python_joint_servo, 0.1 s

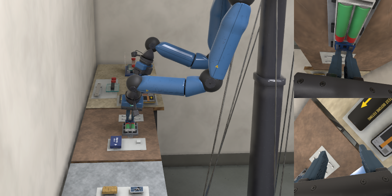R joints 5 -4 116 0 -90 -150, 481 -250 130, 37 -4 -93, -54 -82 -18, 73. L joints -13 11 81 29 -79 -81, 514 3 50, 10 -52 -85, 99 0 12, 12. Torso joints 802. Base. Camera 510 1962 751, -4 -95 -30, -100 4 -1
right.servo_j([0.082, -0.073, 2.029, -0.006, -1.572, -2.618])
right.gripper.move(0.073)
left.servo_j([-0.232, 0.188, 1.414, 0.511, -1.378, -1.414])
left.gripper.move(0.012)
torso.move(0.802)
base.move(0.000, 0.000, 0.000)

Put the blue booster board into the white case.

left.servo_j([-0.232, 0.189, 1.396, 0.512, -1.362, -1.421])
left.gripper.move(0.009)
